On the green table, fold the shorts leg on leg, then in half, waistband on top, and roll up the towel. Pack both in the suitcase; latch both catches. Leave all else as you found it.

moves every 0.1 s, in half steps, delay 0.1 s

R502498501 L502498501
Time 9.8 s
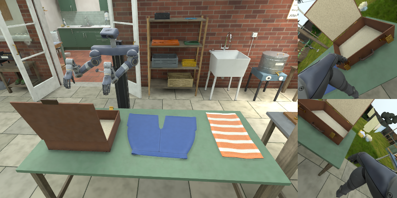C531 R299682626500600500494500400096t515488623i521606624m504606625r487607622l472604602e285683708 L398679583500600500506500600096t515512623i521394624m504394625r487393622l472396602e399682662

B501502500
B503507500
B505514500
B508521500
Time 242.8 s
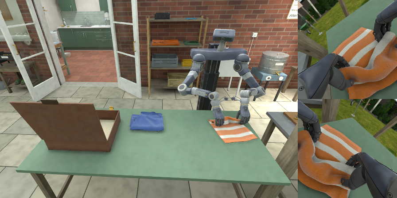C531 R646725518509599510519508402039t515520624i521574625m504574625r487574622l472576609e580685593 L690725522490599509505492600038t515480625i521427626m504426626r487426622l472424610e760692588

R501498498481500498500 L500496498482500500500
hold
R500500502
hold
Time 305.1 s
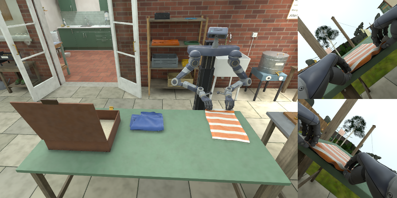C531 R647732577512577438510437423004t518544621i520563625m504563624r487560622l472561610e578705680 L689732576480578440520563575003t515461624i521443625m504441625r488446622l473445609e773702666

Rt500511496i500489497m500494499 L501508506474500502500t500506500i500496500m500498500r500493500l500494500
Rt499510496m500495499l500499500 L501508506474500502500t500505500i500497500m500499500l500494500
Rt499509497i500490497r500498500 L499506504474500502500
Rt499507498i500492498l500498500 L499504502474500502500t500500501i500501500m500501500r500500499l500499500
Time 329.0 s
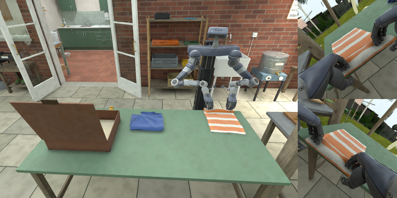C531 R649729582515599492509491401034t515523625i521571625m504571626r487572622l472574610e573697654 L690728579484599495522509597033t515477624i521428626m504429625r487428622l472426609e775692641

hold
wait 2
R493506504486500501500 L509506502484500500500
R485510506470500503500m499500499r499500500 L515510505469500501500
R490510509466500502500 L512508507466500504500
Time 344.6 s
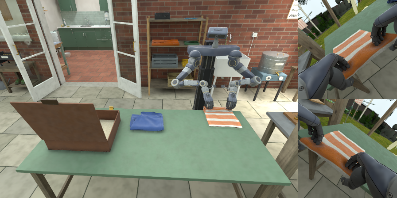C531 R649728581515599492509491401034t515522624i521571625m504571625r487572621l472574610e574698654 L690728579484599494522509597034t515478625i521429625m504429625r488428622l472426609e777687637

R485510508472500502500t500498500i500503500m500503500r500502501l500502500 L516512507470500503500t500502500i500497500m500497501r500498500l500498500
R488510509464500502500e494512569 L512512507466500502500m500497501r500498500
R494510508464502502500t500498500i500503500m500503500r500503500l500502500e499510566 L506512507464500502500t500502500i499497500m499496501r500497500l500498500
R497512505464502502500 L503514503464498502500r500498500
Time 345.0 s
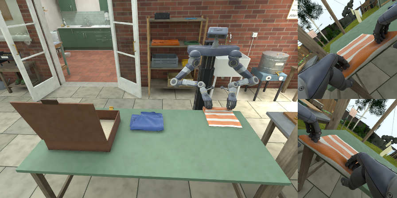C531 R647729582514595471509469405038t515521624i521574625m504574625r487574622l472576610e573700666 L692729579482595473522530593039t515480624i521425625m505426625r488426622l472424609e779693649

R497514505464500504500t500498500i500502500m500503500r500503499l500502500 L503514503464498502500t500502500i499498500m499497500l500498500
R499514504464500504500e510508551 L503514503463500500500e485526569
R499512502464500502500t501501500i500497500m500498500r500498500l500498500e503502532 L503514503465500500500t500498500i500503500m500502500r500503500l500502500e489516550
R498510500466500502500t501506499m500499500r500494500l500495500e497498513 L500512500467500501500t501494499i500503500m500502500r500505500l500504500e494508526
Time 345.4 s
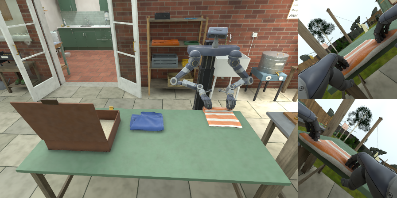C531 R647732582512583446510445417043t514519624i521577625m504577625r487577621l472578610e575703679 L692731579481583448521555581043t515481624i520423625m504423625r488424622l472423610e776699666

R500508498466500502500t500503500m500498500r500497500l500499500e495496497 L500508498470500503500t500496500i501503500m500503500r500503500l500502500e497502505
R501508496467500501500t500504500i500495500m500496500r500495500l500497500e494496483 L499508496470500503500t500497500i500505500m500505500r500503500l500503500e502498489
R501506496467500501500i500495500r500495500l500496500e495496470 L499506496469500501500t500497500i500505500r500505500l500504500e502496475
R501502496466500502500t500503500i500495500m500496500l500496500 L499504496469500501500t500497500i500505500m500505500
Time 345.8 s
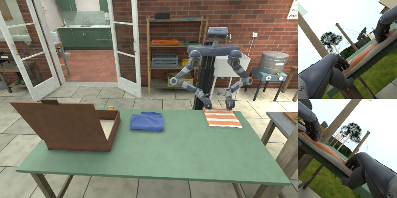C531 R646733581511567426511426434034t515523624i521572625m504573625r487572621l472574610e574702679 L692732578480568430520573565035t515477624i521427625m504427625r488428622l472426610e776700668

R501502498467500501500t500503500i500495500m500496500r500495500l500496500 L500504498472500502500t500496500i500505500m500505500r500505500l500504500
R502498500t500503500i500495500m500496500r500496500l500496500 L498500500t500497500i500505500m500505500l500504500
R502494500t500503501i500494500m500496501r500495500l500494500 L498496500498500500500t500497500i500505500m500505500r500504500l500505500
R500492500502500501500t500503500m500496500r500496500 L498494500504500499500t500496500i500506500m500505500
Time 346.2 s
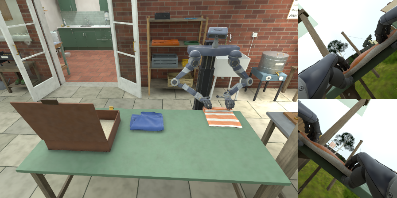C531 R647732580510553416512415448026t515527624i521567626m504568625r487566622l472568610e574702674 L692732577479556420519582553026t515473624i521432626m504432625r488434622l472432610e775700664

R500494502t500504500i500496500m500495500 L500494500506500499500t500495499i500504499m500501499r500504500l500504500
R500496502502500500500t500506499i500496499m500498500r500495500l501496499 Lt501483495i500510497m500505498r500504500l500504500
Rt501515496i499491497m500497499l501496499 L500498502t503474490i500515495m500508497r500504500
Rt502523492i499486496m500495498r500495500l500496500 Lt502477492
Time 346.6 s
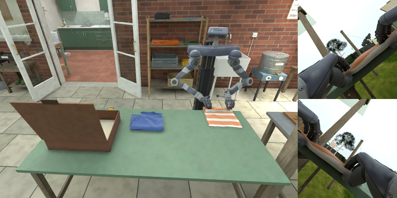C531 R647731580510554416512416447017t515531624i521563626m504564625r487561622l472563609e574702675 L692731577479559422519581556015t515466623i521436625m504435625r488438622l472437610e775700665

Rt502517494i499489497l500497500 Lt502483493i499512496m500506498
Rt501510497i500491498 Lt502486495i499511497r500503499l500501500
Rt501512496i500490497m500496499r500497499l500498500 Lt502484494i499513497m500507498l500502500
R500500500504500501500t502520492i499486495m500494498 L498500500502500501500t503478491i499516495m500509497
R502498500510500500500t502522491i499485495m500493498r500497499l500498500 L496498501506500501500t503477490i499517494r500503499
